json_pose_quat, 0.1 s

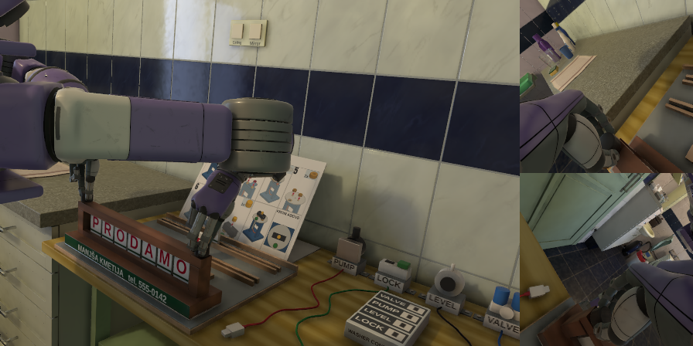R 427 -202 146, -8 24 -97, -95 -33 0, 21, tips 15 28 124, 24 65 125, 6 64 125, -10 43 57. L 426 203 144, 1 0 -100, -37 -93 0, 21, tips 16 -29 124, 24 -64 124, 6 -64 124, -10 -43 55. Base. Camera -95 -699 446, 79 58 -21, 61 -79 11
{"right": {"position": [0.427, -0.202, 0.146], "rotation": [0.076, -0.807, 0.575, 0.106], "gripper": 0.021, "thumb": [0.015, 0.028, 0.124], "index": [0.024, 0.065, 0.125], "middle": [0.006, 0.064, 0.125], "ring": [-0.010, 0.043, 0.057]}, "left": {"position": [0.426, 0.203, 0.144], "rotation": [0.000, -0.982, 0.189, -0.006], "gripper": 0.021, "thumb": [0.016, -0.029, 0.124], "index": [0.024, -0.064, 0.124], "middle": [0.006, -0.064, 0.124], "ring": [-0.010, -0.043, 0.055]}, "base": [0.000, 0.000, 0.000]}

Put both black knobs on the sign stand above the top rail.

{"right": {"rotation": [0.095, -0.676, 0.725, 0.089], "gripper": 0.006, "thumb": [0.015, 0.033, 0.123], "index": [0.023, 0.062, 0.124], "middle": [0.006, 0.061, 0.124], "ring": [-0.010, 0.042, 0.057]}, "left": {"position": [0.426, 0.204, 0.142], "rotation": [-0.002, -0.913, 0.409, -0.001], "gripper": 0.006, "thumb": [0.016, -0.044, 0.120], "index": [0.023, -0.059, 0.123], "middle": [0.006, -0.058, 0.122]}}
